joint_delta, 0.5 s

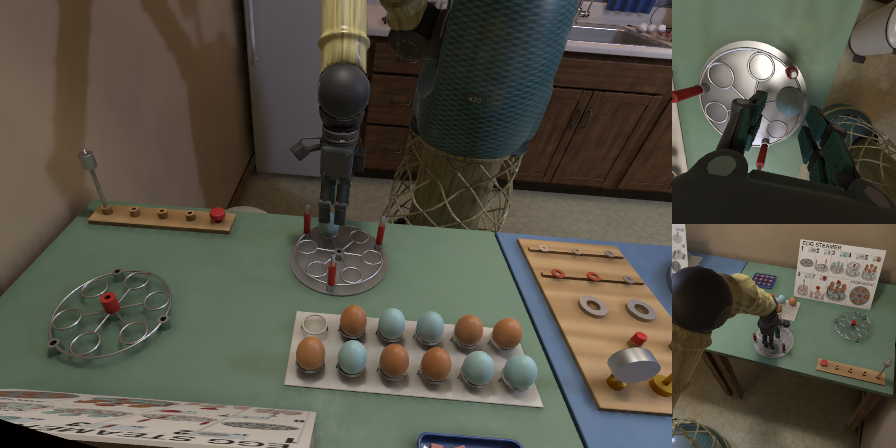R joints 142 11 13 110 -29 -37 102, 702 -188 90, 1 0 -100, -96 -27 -1, 53. Torso joints 532. Base. Camera 1285 32 541, -73 -27 -62, -39 92 6

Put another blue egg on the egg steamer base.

R467451559403537433519500 B500500500
